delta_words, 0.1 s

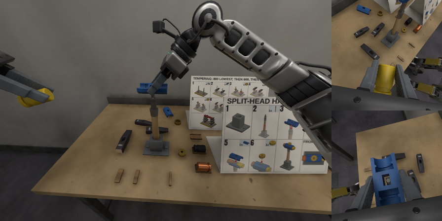R -40 142 333, -63 77 4, 6 -1 100, 46. L -293 119 241, 57 77 29, 45 0 -89, 31. Base. Head -12 35. Camera 459, 0 58 82, 100 0 0

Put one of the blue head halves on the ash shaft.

R down 4 tipaway 0 close 10 L right 0 close 31 B500500500 E501500
